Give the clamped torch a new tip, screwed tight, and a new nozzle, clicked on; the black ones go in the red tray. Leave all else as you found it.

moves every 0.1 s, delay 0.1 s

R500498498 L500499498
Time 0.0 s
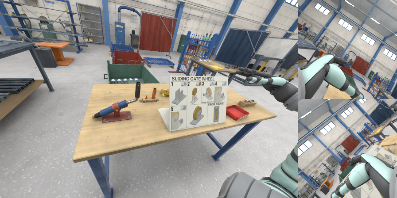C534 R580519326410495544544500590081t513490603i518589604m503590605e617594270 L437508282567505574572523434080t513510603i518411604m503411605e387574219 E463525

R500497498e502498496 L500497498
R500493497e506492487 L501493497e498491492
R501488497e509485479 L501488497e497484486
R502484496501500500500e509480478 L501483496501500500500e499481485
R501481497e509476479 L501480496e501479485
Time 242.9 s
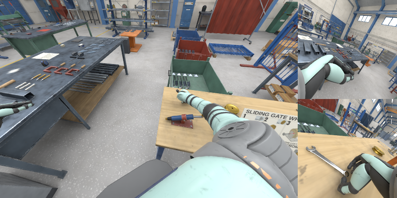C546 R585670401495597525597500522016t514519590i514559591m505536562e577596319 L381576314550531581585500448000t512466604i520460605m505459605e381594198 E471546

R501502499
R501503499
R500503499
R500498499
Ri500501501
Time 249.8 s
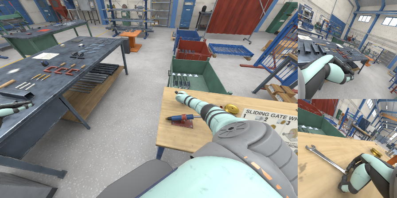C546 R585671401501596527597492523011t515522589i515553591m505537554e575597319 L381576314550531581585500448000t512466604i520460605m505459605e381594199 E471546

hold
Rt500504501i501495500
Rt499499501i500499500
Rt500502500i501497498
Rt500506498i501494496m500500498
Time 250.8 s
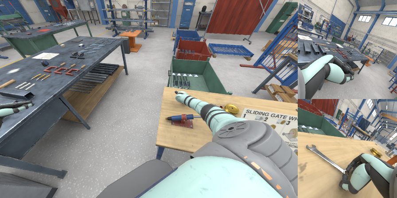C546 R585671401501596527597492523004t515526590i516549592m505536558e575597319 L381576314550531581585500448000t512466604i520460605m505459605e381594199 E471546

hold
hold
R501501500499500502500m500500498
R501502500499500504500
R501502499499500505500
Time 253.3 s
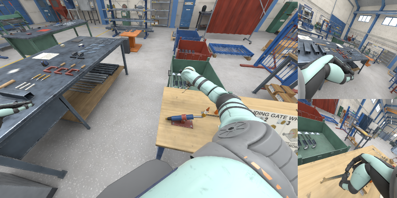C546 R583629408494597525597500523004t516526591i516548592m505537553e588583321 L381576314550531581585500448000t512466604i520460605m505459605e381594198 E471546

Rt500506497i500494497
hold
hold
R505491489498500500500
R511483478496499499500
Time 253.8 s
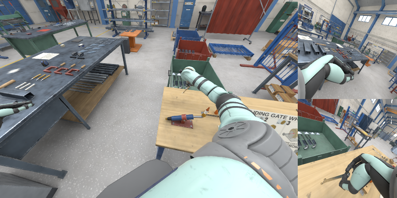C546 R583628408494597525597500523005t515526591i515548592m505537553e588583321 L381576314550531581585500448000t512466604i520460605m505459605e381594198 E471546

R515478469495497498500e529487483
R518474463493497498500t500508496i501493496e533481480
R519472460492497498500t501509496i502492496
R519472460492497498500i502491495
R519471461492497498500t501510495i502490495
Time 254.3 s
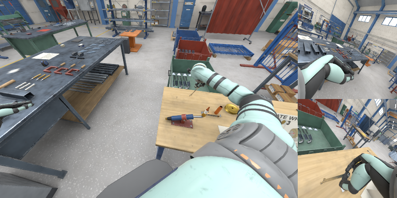C546 R592616389497599514596499528004t515526591i516548592m505537553e603574311 L380575314550531581585500447000t512466604i520460605m505459605e381594199 E471546

R518471460492496498500
R518471460492496498500
R518471460492497497500e519468472
R518471460492497497500e516482471
R518472460492497498500e515491470
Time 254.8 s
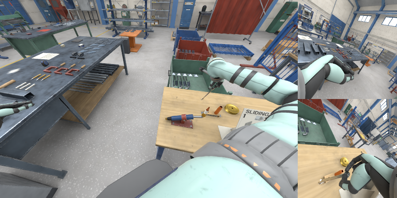C546 R603601368501600501594499534004t516526591i516548593m505537553e617556296 L380576314550531581585500447000t512466604i520460605m505459605e381594199 E471546

R518473461492497498500e513497471
R517475464493497497500e510499474
R514479472494498498500e507497480
R510485480495499498500
R505492489
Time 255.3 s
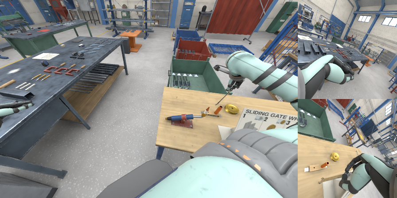C546 R611589350504599490592500539004t516526591i516548593m505537553e624555281 L380576314550531581585500447000t512466604i520460605m505459605e381594199 E471546

hold
hold
hold
R499498499
R497498500500499500500 B500499499
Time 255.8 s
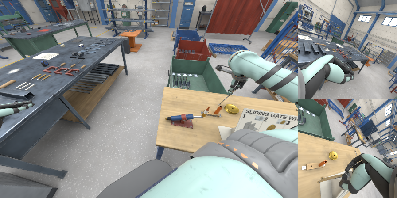C546 R612588348505599488592500539004t516526591i516548593m505537553e624553279 L380576314550531581585500448000t512466604i520460605m505459605e381594199 E471546

R494498502 B499498496
R491498504500499500500 B499497493
R487498506500498500500 B499496490
R484499508500497501500 B498494487
R481499510500497501500 B498493485
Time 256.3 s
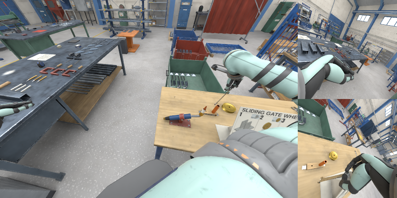C546 R607587351506599488591500542004t516526591i516548593m505537553e623551283 L380576314550531581585500448000t512466604i520460605m505459605e381594198 E471546

R478498510500496500500 B498492483
R475498510500496500500 B497491481
R473498511501496501500 B497491480
R471498511501496501500 B497490479
R469498510500495500500 B497490478
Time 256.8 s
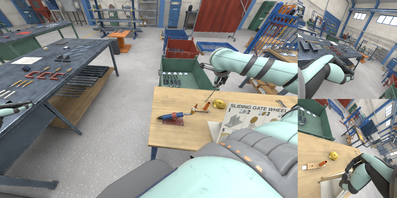C546 R593588357506599489587500549004t516526591i516548593m505537553e617542293 L380576314550531581585500448000t512466604i520460605m505459605e381594198 E471546

R470498510500495500500 B497490478
R470497510500496501500 B497490478
R470497509500496501500 B497490479
R472497507501496501500 B497490480
R474497506501496501500 B497491481
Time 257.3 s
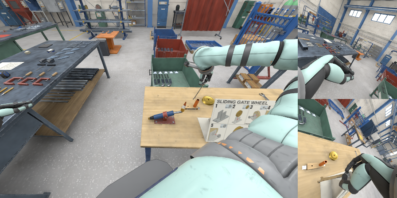C546 R576588363508599489583500556004t516526591i516548593m505537553e605524304 L380576314550531581585500448000t512466604i520460605m505459605e381594198 E471546

R476498506500496501500 B498492482
R478498505500497501500 B498493484
R480498503500497500500 B498494486
R484498502 B498495489
R489498501500498501500 B499496492
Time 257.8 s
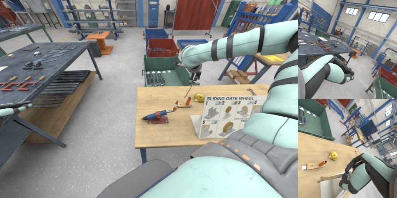C546 R564588366509599489579500561004t516526591i516548593m505537553e592514310 L380576314550531581585500448000t512466604i520460605m505459605e381594198 E471546

R493498500 B500497495
B500499497
R498498499 B500499498
R493498499501499500500 B500498496
R488498500501498500500 B500496492
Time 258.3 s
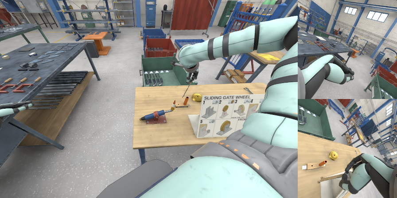C546 R561588367508599489578501562004t516526591i516548593m505537553e590513311 L380576314550531581585500448000t512466604i520460605m505459605e381594198 E471546

R484498501500498500500 B500494487
R481499502500497500500 B499492484
R478500503500496500500 B499491482
R475499502500496501500 B500491481
R474498501500496501500 B500491480
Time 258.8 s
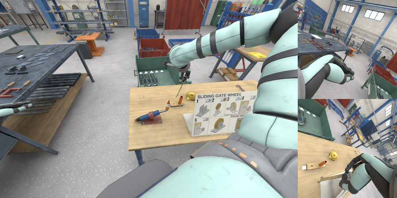C546 R549588368509599490574500567004t516526591i516548593m505537553e580509314 L381576314550531581585500448000t512466604i520460605m505459605e381594198 E471546

R472498501500496500500 B500490480
R473498500500496500500e480500507 B500491481
R477498500500497500500e489507508 B500492482
R481498499500497501500e495511509 B499493485
R485498499500497501500e498511508 B499494488
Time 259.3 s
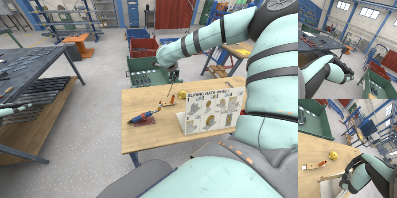C546 R535587369510599490570500572004t516526591i516548593m505537553e569509318 L381576314550531581585500448000t512466604i520460605m505459605e381594198 E471546

R491498498e499508506 B500496492
R496499498e499505503 B500498496
Rt502511495e499502501
Rt502509496i501492495
R499497498t501506497i500495496
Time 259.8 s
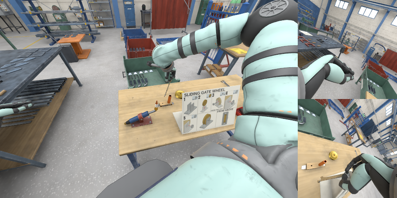C546 R531587369509599490568501573004t516526591i516548593m505537553e569512320 L381576314550531581585500448000t512466604i520460605m505459605e381594198 E471546

Rt500505498i500495497
hold
hold
R501499500500495500500
R499498500500490500500
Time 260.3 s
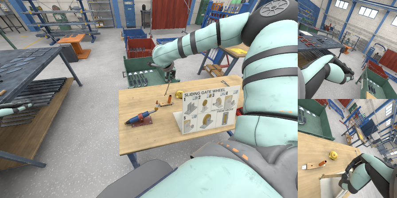C546 R531587369509599491567500574004t517526591i516548592m505537553e569512320 L381576314550531581585500448000t512466604i520460605m505459605e381594199 E471546

R499498499500487500500t500506497
R499498499500486500500
R499498500500485500500
R499498501500485501500i501494497
R499499500500485501500e509500496
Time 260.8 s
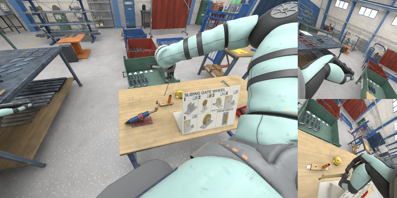C546 R530587370512599493546501589004t517526591i516548592m505537553e575513319 L381576314550531581585500448000t512466604i520460605m505459605e381594199 E471546

R499498500501485500500t500507497
R499498500501486500500
R498498500500486500500e508499496
R499498500500485500500
R499498500500485500500i501493496e509499496
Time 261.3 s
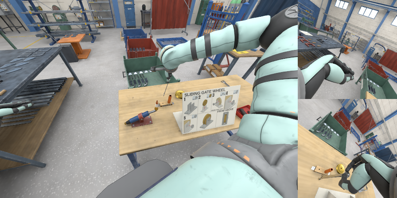C546 R529587370513599497519500598004t517526591i516548592m505537553e580513317 L381575314550531581585500448000t512466604i520460605m505459605e381594199 E471546

R499499499500485501500
R499498500500485501500
R500499500500486500500
R499498500500486500500e506499495
R499498500500485500500
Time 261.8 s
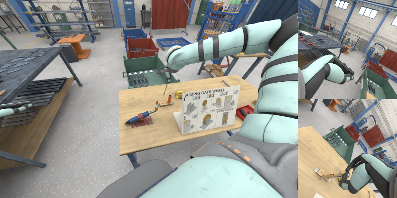C546 R528587371513599501490500600004t517526591i515548592m505537553e586515315 L381576314550531581585500448000t512466604i520460605m505459605e381594199 E471546

R499498500500485500500
R499498500500485500500e506500496
R499498500500485500500
R499498499500486501500
R499499499500486501500
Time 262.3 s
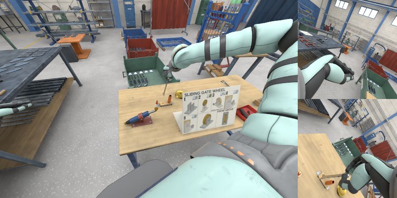C546 R527586372513599505462500592004t517526591i515548592m505537553e590515312 L381575314550531581585500448000t512466604i520460605m505459605e381594199 E471546

R499499500500488500500
R500498500500492500500
R500498500500496500500t499507496
R500498499
hold
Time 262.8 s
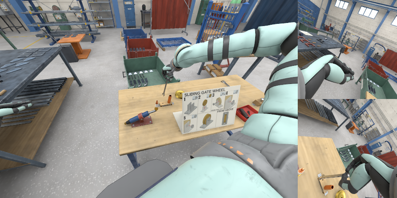C546 R526587372512599506447501585004t516526590i515548592m505537553e592516311 L381575314550531581585500448000t512466604i520460605m505459605e381594199 E471546

hold
hold
Rt499506497i501494497
Rt499505498i501495498
R501499498
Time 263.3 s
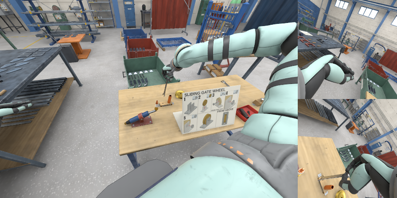C546 R527586372511599506447501585004t516526590i515548593m505537553e592516311 L381575314550531581585500448000t512466604i520460605m505459605e381594199 E471546

Ri501495497
Rm500500501
hold
hold
R505498490500497500500
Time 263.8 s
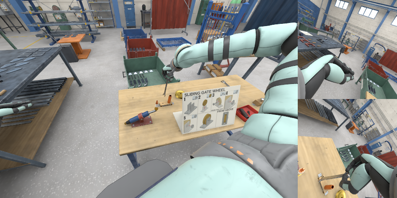C546 R527587372511599507448500585005t515526591i515548592m505537553e592516311 L381575314550531581585500448000t512466604i520460605m505459605e381594199 E471546

R510499480500495500500
R511499476500495500500
R511498476500494500500t501506497
R510499476500494500500t501507497i501494497m500500499
R510499477500494500500t501508496i502493496
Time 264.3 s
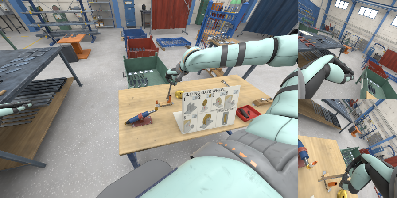C546 R531586361511599508440500580005t515526591i515548592m505537554e602521306 L381575314550531581585500447000t512466604i520460605m505459605e381594199 E471546

R509499478499494500500i502492496
R509499477499494500500t501510495i502491495
R510498477500495500500
R510498477500495500500t501509496i500492495
R508499480499495499500t501510496i500491495
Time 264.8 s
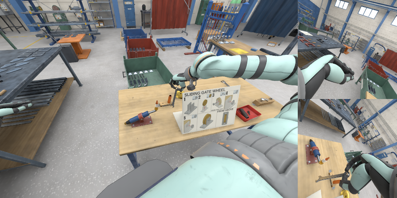C546 R537587349510599510431500573004t515526590i517548593m505537553e614533297 L380575314550531581585500447000t512466604i520460605m505459605e381594199 E471546

R506500487499496499500t501510495i500490494
R501501501500499500500t501509496i501492496
R497503513500503500500t501506497i501494497m500501500
R495504520500504500500t500505497i501495497
R494504522500504500500
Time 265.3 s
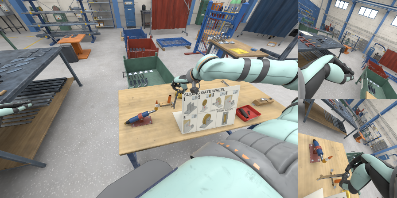C546 R538588349510599509430500572005t516526591i516548593m505538553e616536295 L380575314550531581585500448000t512466604i520460605m505459605e381594199 E471546

R494504522500505500500t500507497i501494497
R494503522500505500500i501493496
R494503521501504500500t500508496i501492495
R495504520501504500500t501509496i502491495
R495503520501504500500t501510495i502490495
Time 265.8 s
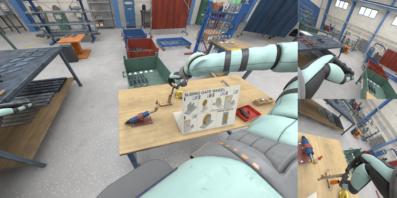C546 R534591362511599508436501577005t515526590i515548593m505538553e606524304 L380575314550531581585500448000t512466604i520460605m505459605e381594199 E471546

R496502517500504501500
R498500509
Rt500509496i501492495
R501498498501500500500t500506497i501494496
Rt500505498i501495497
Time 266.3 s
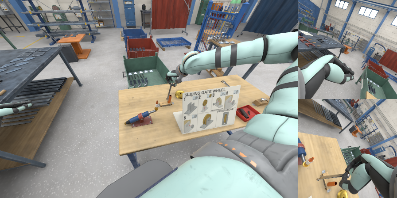C546 R533593368511599507440501580005t516526590i515548593m505538553e599519308 L381575314550531581585500448000t512466604i520460605m505459605e381594199 E471546

hold
hold
Rm500499501e497496501
R500499499e493490500
Re489485499
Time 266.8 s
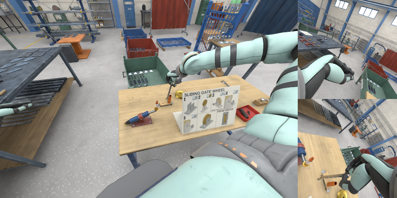C546 R533593368511599508440500580005t515526591i515548593m505538553e598519308 L380576314550531581585500448000t512466604i520460605m505459605e381594199 E471546

Re487483499
R501498497e487482498 Lm500501499
R506501489500498500500e502495494 Lt501501500i500496501m500496500
R510505479500496500500 Lt500509500i501488501m501488500
R511506474500495500500 Lt500514500i501483500m500483500
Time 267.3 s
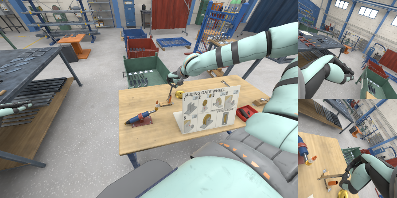C546 R535594365511599508438500579004t515526591i515548593m505537554e595512306 L381576314550531581585499448000t512467604i520458605m505457605e382594199 E471546

R512507473500495500500t500506497e545558487 Lt500513500i501482500m500486500
R509508472499493500500t500507497i501494497e547584485 Li500489499
R509508472499493500500t500508496i501493496m500501499e532572481
R510507473500494499500t501509496i502492496e521546477
R508506475500495499500t501510495i502491495
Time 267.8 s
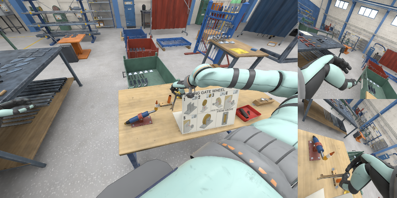C546 R539599350509599509429500571005t515526591i515548593m505538553e615544298 L380575314550531581585500447027t513480604i520440605m505441605e380594199 E471546

R505505484500497499500i502490494
R502504496500498500500t500507496i500493496
R499502510499500500500t500505497i500495497
R496500522499503500500t500505498
R493499528500503500500
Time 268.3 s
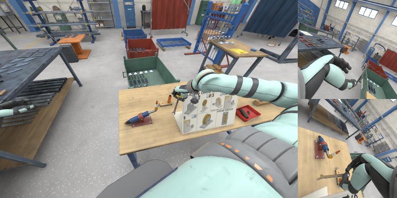C546 R541602349510599509427501568005t515526590i515548593m505538553e619552293 L380576314550531581585500448028t513481604i520440605m505441605e381594199 E471546

R493499529500503500500t500507497i501494497
R494498529500504500500i501493496e487499521
R494497528501505500500t501509496i502492496
R493497527501504500500t501510495i502491495
R493497528501503501500i502490494
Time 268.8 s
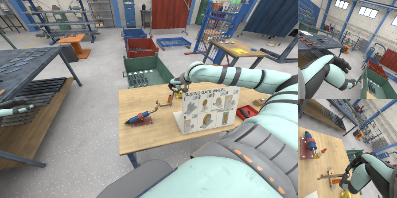C546 R538601365511599508432501574005t515526590i516548593m505538553e612548305 L381575314550531581585500448028t513481604i520440605m505441605e381594199 E471546

R493498528501504500500t501510495
R492498526501505500500
R490496520500508500500
R488494512500511500500
R485493504501514500500t501509495i502492495
